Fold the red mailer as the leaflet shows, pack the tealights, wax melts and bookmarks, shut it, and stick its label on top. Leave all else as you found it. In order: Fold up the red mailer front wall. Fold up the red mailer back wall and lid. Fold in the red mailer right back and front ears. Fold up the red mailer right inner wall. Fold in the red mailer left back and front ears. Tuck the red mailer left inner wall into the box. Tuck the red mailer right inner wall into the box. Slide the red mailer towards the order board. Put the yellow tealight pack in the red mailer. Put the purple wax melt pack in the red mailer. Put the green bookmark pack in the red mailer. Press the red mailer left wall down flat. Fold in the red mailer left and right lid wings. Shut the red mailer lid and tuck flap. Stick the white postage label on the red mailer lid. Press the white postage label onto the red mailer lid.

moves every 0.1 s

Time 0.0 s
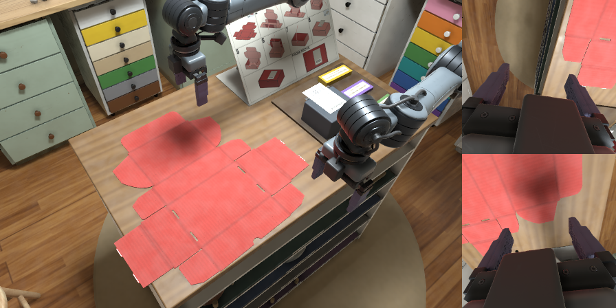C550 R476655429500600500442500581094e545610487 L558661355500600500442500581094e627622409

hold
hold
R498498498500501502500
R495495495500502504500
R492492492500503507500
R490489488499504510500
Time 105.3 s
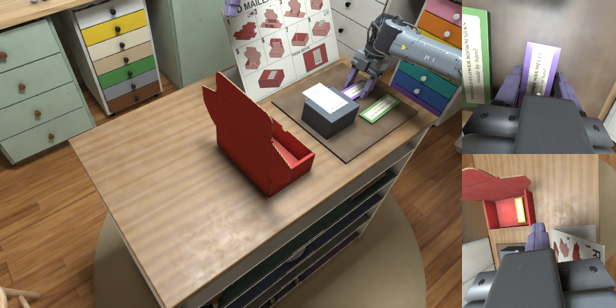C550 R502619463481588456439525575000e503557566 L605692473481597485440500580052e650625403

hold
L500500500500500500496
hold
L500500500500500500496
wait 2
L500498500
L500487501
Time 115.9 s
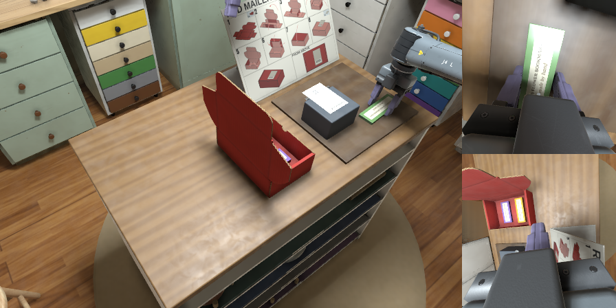C550 R502619463481588456439525575000e503557566 L619692452481597485437500577053e645613383

L500500501500500500496
hold
L500500500500500500496
hold
L500500500500500500496
L500498500
L500487501
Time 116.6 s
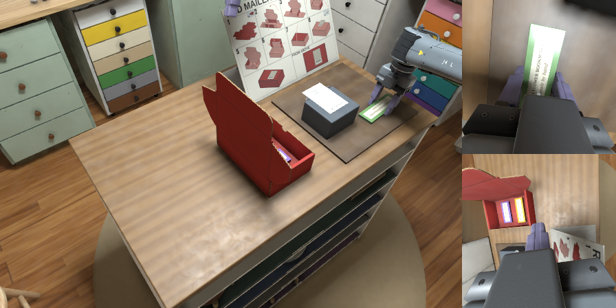C550 R502619463481588456439525575000e503557566 L619692452481597485437500577049e646613383

L501473502500500500505e559505507
L502461500500500500500e572501511
L499453498
L491451496499497501500
L483453492499492501500
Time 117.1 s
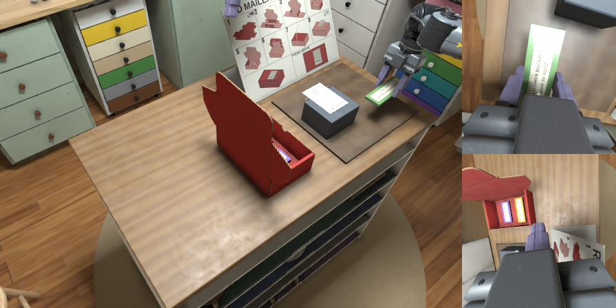C550 R502620463481588456439525575000e503557566 L618671452482597485435500576049e682615393

L472467486499487501500
L464483482499483501500
L458494481500481501500
L458498481500481501500
L458499481499481500500
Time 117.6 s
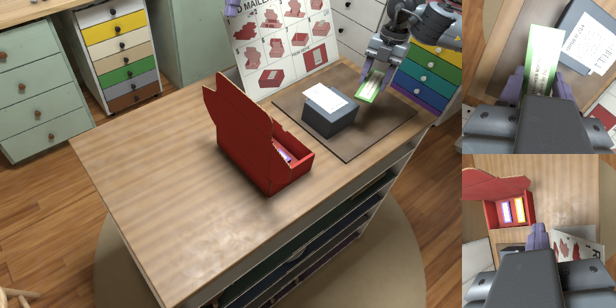C550 R502619463481588456439525575000e503557566 L600662443487597480415500553049e683622410

L458499481499481500500
L459500482500481501500
L459500481500481501500
L459499481500481500500
L459499482500481500500
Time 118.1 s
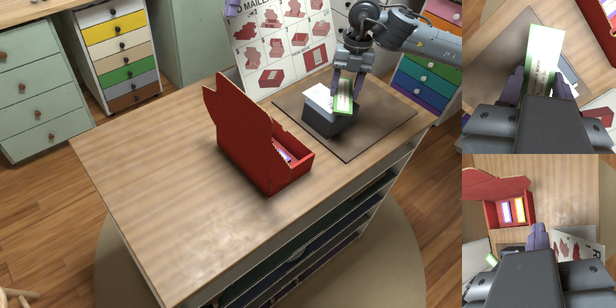C550 R502619463481588456439525575000e503557566 L577662433496597477402500519049e663629420

L460500482499481501500
L460500482499481501500
L460499482500482500500
L460500483500482500500
L460502482500481501500
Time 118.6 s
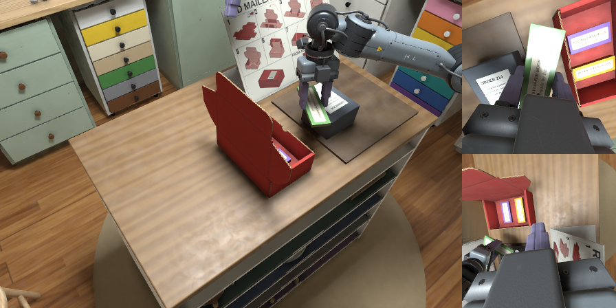C550 R502619463481588456439525575000e503557566 L555662423505597476401501483049e639629421

L460504482500481501500
L460509482500481501500
L460514483500481501500
L460517483500482500500
L462517484499483501500
